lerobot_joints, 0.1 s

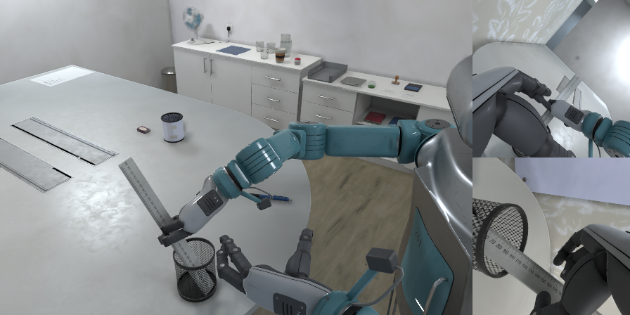R joints 96 7 -71 80 38 -68 -13, 665 30 146, 72 -30 -63, 39 92 -1, 27, tips 16 18 107, 16 76 108, 6 43 74. L joints 46 41 6 126 80 -71 89, 479 187 268, 11 -99 -12, -99 -13 10, 96, tips 15 12 123, 21 -106 124, 4 -106 125. Torso joints 271. Camera 488 581 642, 7 -86 -51, -100 -7 -1
{"right_j1.pos": 95.7, "right_j2.pos": 7.3, "right_j3.pos": -70.7, "right_j4.pos": 79.6, "right_j5.pos": 38.0, "right_j6.pos": -67.8, "right_j7.pos": -13.0, "right_grip.pos": 28, "right_thumb_x.pos": 16.0, "right_thumb_y.pos": 17.8, "right_thumb_z.pos": 106.5, "right_index_x.pos": 16.4, "right_index_y.pos": 75.8, "right_index_z.pos": 108.0, "right_middle_x.pos": 6.1, "right_middle_y.pos": 43.4, "right_middle_z.pos": 73.9, "left_j1.pos": 46.2, "left_j2.pos": 41.4, "left_j3.pos": 5.9, "left_j4.pos": 126.2, "left_j5.pos": 80.4, "left_j6.pos": -70.9, "left_j7.pos": 89.1, "left_grip.pos": 100, "left_thumb_x.pos": 15.1, "left_thumb_y.pos": 11.9, "left_thumb_z.pos": 123.1, "left_index_x.pos": 21.2, "left_index_y.pos": -105.6, "left_index_z.pos": 124.3, "left_middle_x.pos": 4.1, "left_middle_y.pos": -106.1, "left_middle_z.pos": 125.3, "t1.pos": 270.8}

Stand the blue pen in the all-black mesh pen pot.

{"right_j1.pos": 98.1, "right_j2.pos": 8.7, "right_j3.pos": -70.1, "right_j4.pos": 82.6, "right_j5.pos": 41.2, "right_j6.pos": -70.7, "right_j7.pos": -12.1, "right_grip.pos": 28, "right_thumb_x.pos": 16.0, "right_thumb_y.pos": 17.7, "right_thumb_z.pos": 106.5, "right_index_x.pos": 16.4, "right_index_y.pos": 75.9, "right_index_z.pos": 107.9, "right_middle_x.pos": 6.1, "right_middle_y.pos": 43.6, "right_middle_z.pos": 73.4, "left_j1.pos": 46.0, "left_j2.pos": 41.4, "left_j3.pos": 5.8, "left_j4.pos": 126.3, "left_j5.pos": 80.3, "left_j6.pos": -70.8, "left_j7.pos": 89.1, "left_grip.pos": 100, "left_thumb_x.pos": 15.1, "left_thumb_y.pos": 11.9, "left_thumb_z.pos": 123.1, "left_index_x.pos": 21.2, "left_index_y.pos": -105.6, "left_index_z.pos": 124.3, "left_middle_x.pos": 4.1, "left_middle_y.pos": -106.1, "left_middle_z.pos": 125.3, "t1.pos": 271.4}
